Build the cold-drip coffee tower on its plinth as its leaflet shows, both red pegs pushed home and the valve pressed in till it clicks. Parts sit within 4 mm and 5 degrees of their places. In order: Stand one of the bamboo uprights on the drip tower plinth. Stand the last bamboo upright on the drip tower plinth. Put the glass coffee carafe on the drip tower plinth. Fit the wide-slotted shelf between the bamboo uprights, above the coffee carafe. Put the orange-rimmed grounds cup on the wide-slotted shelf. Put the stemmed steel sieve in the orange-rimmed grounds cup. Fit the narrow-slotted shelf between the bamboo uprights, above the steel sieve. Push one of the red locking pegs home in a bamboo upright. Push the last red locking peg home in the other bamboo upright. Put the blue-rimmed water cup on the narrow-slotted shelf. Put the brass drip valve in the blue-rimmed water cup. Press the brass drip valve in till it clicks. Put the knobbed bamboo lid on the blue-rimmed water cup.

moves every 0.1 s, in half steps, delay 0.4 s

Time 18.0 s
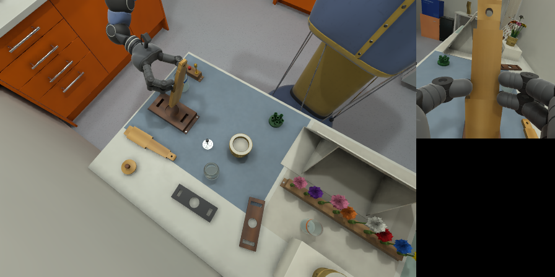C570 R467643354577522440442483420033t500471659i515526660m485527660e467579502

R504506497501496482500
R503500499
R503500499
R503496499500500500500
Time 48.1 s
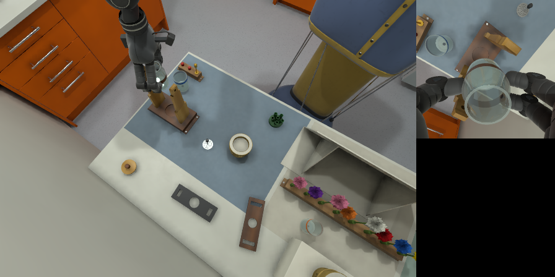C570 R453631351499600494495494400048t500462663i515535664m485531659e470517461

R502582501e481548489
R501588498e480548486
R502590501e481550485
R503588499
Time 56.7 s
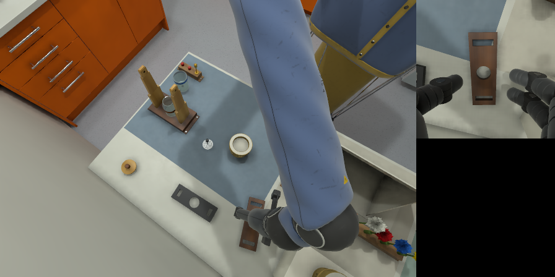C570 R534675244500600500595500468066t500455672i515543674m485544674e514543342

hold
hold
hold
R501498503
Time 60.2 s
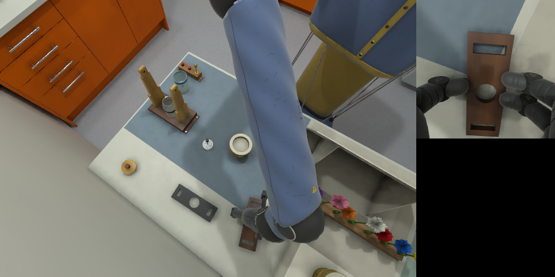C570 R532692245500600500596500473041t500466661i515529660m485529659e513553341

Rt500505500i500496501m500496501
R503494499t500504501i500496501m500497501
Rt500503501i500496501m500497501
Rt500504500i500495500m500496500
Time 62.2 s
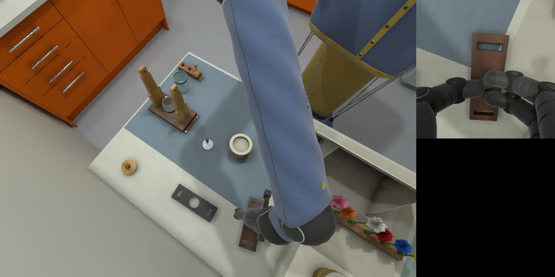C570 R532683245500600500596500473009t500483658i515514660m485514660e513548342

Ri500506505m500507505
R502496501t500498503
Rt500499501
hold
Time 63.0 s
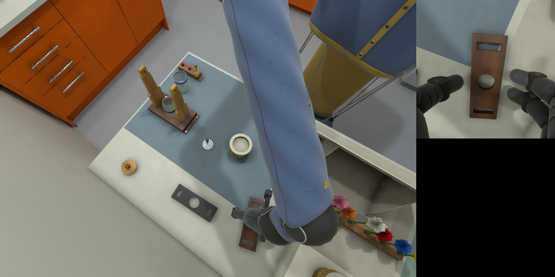C570 R532682245500600500596500473065t500456673i515544674m485544674e513547342

R503508499500502500500
R504518500500504500500e505518491
R504526500e505520491
R502526501
R502524501
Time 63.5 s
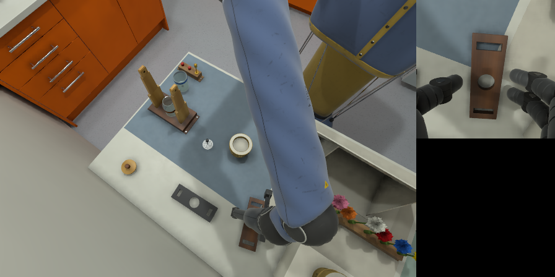C570 R532683245500600500596500472066t500455672i515544674m485544674e513548342

R502516501t500502497i500498497m500498497
R503508499t500503500i500498500m500498500
R502506501t500502497i500497495m500497495
R502506501t500503497i500500499m500501500
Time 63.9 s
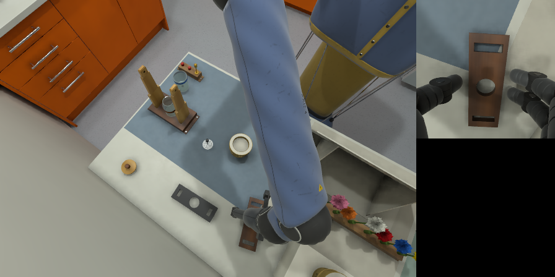C570 R532688245500600500596500471066t500455672i515544674m485544674e513551341

R502506501t500502499i500498499m500498499
R503506499t500500498i500498495m500498495
R503506499t500503494i500496493m500495493
R502506501t500503493i500496493m500496493
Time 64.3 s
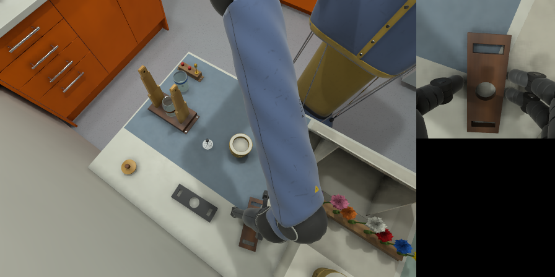C570 R532690245500600500596500471060t500458670i515540670m485541670e513552341

R502506501t500503494i500496493m500496493
Rt500501498i500499498m500501500
Rt500499505i500500501m500500501
Rt500501505i500499502m500499502
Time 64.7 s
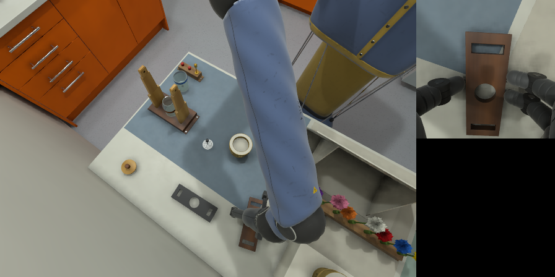C570 R533692245500600500596500471054t500461664i515537664m485537665e513554340

Ri500499502
Rt500504498i500496497m500495496
R503500502
Rm500497497
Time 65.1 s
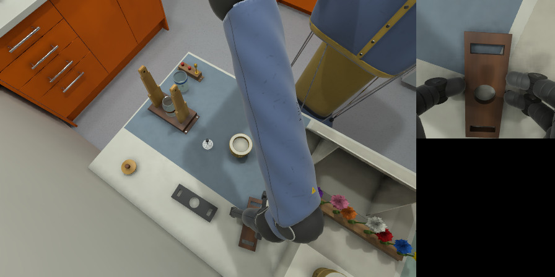C570 R532692245500600500596500471054t500460665i515536663m485537664e513554340

R502496501i500499499m500499500
hold
Rt500504498i500499499m500499499
R503496499t500503498i500498499m500498498
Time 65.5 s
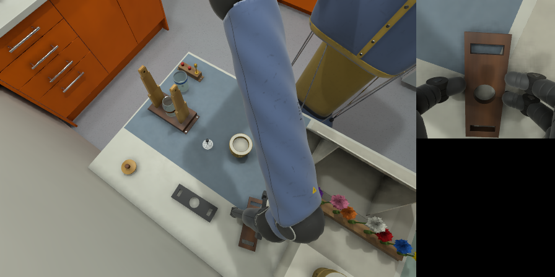C570 R532692245500600500596500471050t500462665i515534661m485534661e513554340

R502494501
Rt500503498i500497499m500497499
R502496501
Rt500504497i500496500m500497500
R503494499
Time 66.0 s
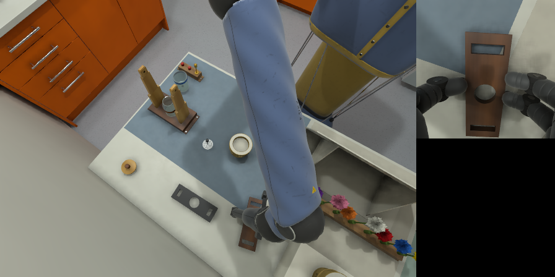C570 R532692245500600500596500471048t500464662i515534661m485534661e513553341

Rt500505497m500496499
R502494501i500495499
R502494501
R502492501
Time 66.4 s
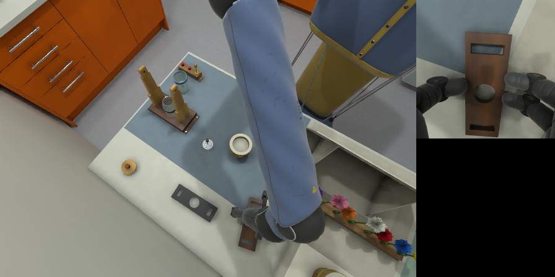C570 R532692245500600500596500471048t500464661i515534661m485534661e513553341

R502482501
R502470501
R502460501
R502462501
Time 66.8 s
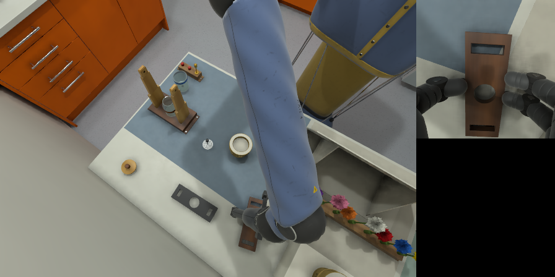C570 R532691245500600500596500471048t500464661i515534661m485534661e513553341

R502476501
hold
hold
R501482503497502505500e503484502
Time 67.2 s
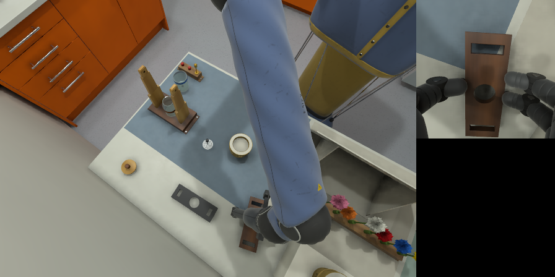C570 R532685245500600500596500471048t500464661i515534661m485534661e512548342

R499464506492506509500
R491446516486508517500
R482440529481510521500
R471436539476514526500
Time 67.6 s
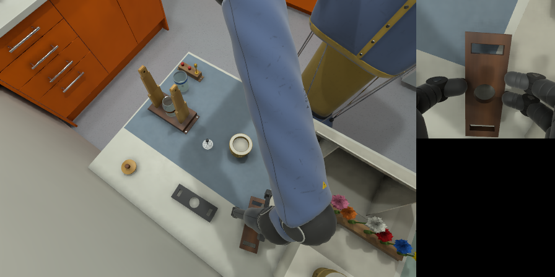C570 R532683245500600500596500471048t500464661i515534661m485534661e513547343

R463438546476516526500e473440549
R458442550476516526500e475444548
R453444554475516525500e476446551
R445448561473518524500e472452553
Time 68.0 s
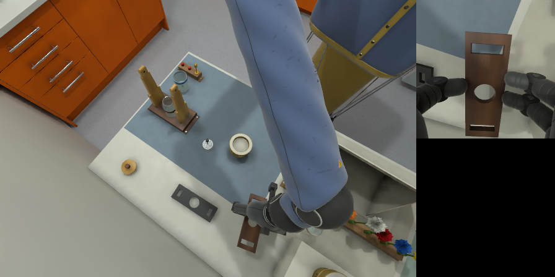C570 R529672249486598489593509465048t500464661i515534661m485534661e507535351

R440448565474520522500e472458553
R437450568474522518500e468466558
R431450569473522515500e465472563
R427452573474524510500e461474570
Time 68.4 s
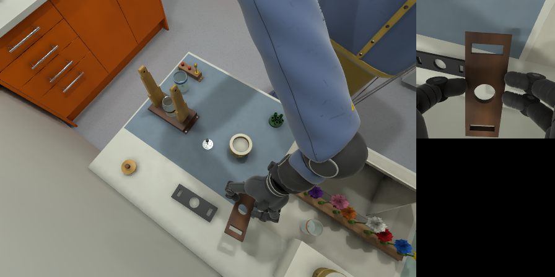C570 R519660259466591474585518451048t500464661i515534661m485534661e502522362

R425452572475526504500e459476578
R427454573476526498500e453482588
R425454572478528494500e447488599
R426458571482530487500e445496607
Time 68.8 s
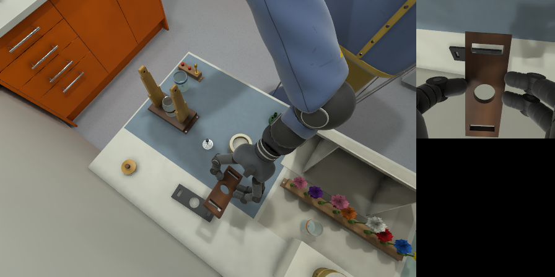C570 R504650274451579464574516435048t500464661i515534661m485534661e495515377

R428460567482530483500e449500611
R432460563484528480500e454500614
R440464558488528477500
R445466554491528475500
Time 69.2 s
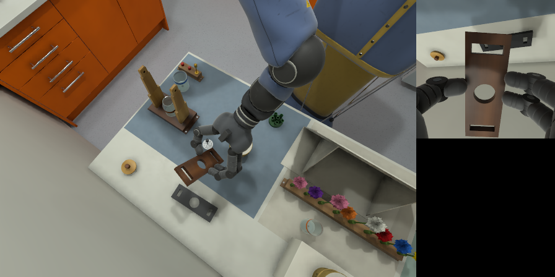C570 R488640289445574461560502420048t500464661i515534661m485534661e484511398

R446470550494528474500e471512592
R450470548495528472500e479508582
R454472545497528473500
R458474543499528474500
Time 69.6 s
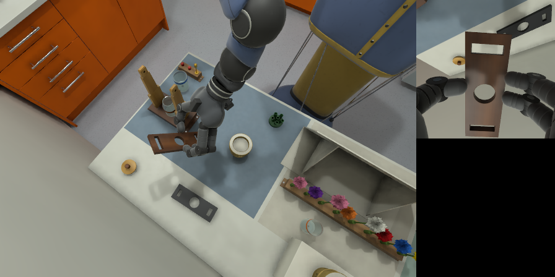C570 R474633303449578463541484410048t500464661i515534661m485534661e476511421

R460478542501530473500
R462478538501530473500
R465478538503530474500e494506536
R468480537506530473500e495504525
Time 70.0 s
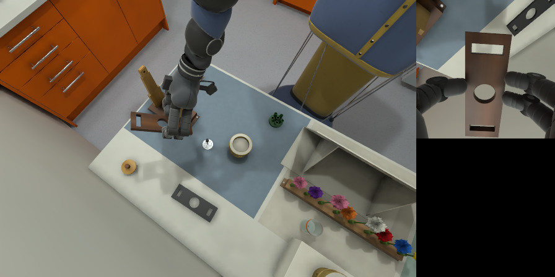C570 R464628313459586470518475405048t500464661i515534661m485534661e473513437

R472482537508530474500e495508518
R475486536508530474500e494510510
R478488536508530477500
R480488535510530478500
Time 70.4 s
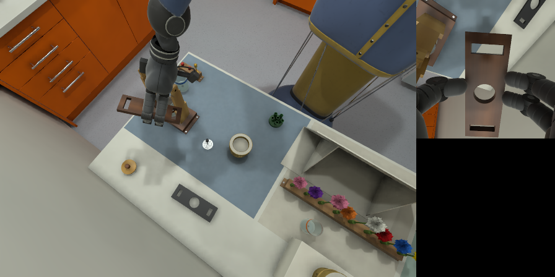C570 R456625322471593478492475404048t500464661i515534661m485534661e472514444

R488490534513530477500
R495492534514528480500
R501496531512526484500i500495498e505492482
R505498524511520488500e511480481
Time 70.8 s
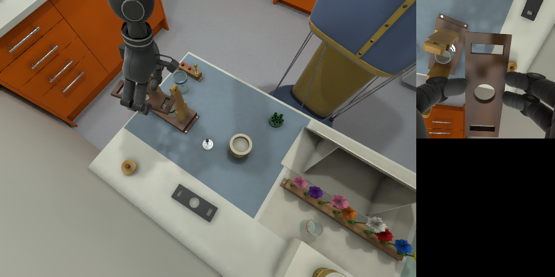C570 R451623330484598488467483407048t500464661i515534661m485534661e471515446

R507496516508512491500e510482483
R507498508505506496500e504492489
hold
hold
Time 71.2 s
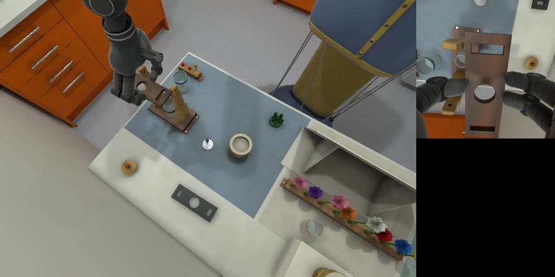C570 R450622337497600498447496415048t500463661i515534661m485534661e472513444

hold
hold
hold
hold
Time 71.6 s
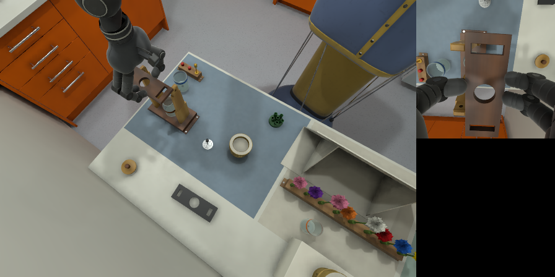C570 R450622339500600500444500417048t500463661i515534661m485534661e473511443

R505494498
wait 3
R512500516
R521504532
R526506547
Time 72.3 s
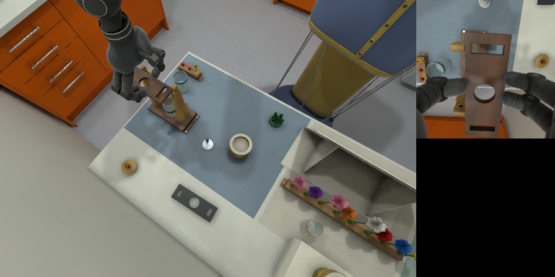C570 R450622339500600500444500417048t500463661i515534661m485534661e473511443

R526508547501500498500
R520512534
R514518517503500499500e496508507
R507520504
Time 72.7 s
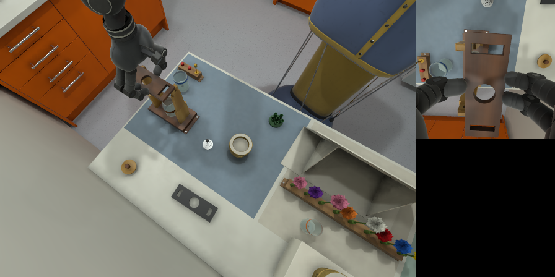C570 R453623343500600500444500417048t500463661i515534661m485534661e472512449

R504518500
R503516499
R502516501
R502526501
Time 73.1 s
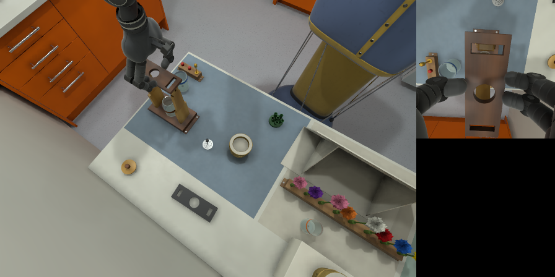C570 R456627349500600501444501417048t500463661i515534661m485534661e471514453

R502542501
R503554499e488530493
R503556499e488530493
R503556499e488532493
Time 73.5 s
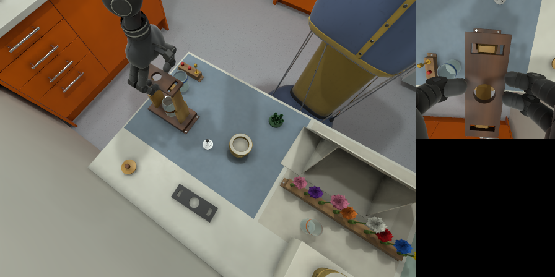C570 R456631349500600502444501417048t500463661i515534661m485534661e470516452

R502556501e487532495
R502558501
R502556501
R502546501
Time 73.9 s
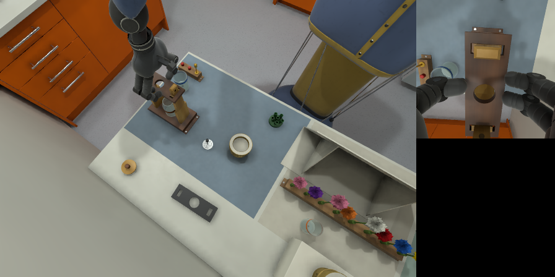C570 R456643349500600502444502417048t500463661i515534661m485534661e468522450

R502534501
R503526499
R503520499e496514495
R503510499e497506496
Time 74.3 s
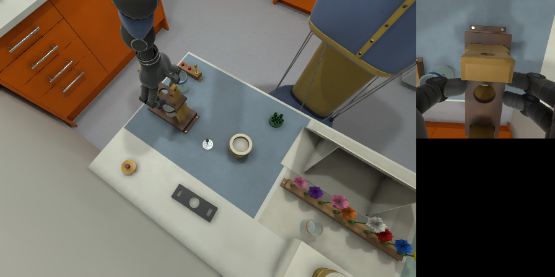C570 R456655350500600502444502417048t500463661i515534661m485534661e465529449

hold
hold
hold
Rt500505498i500496498m500498500
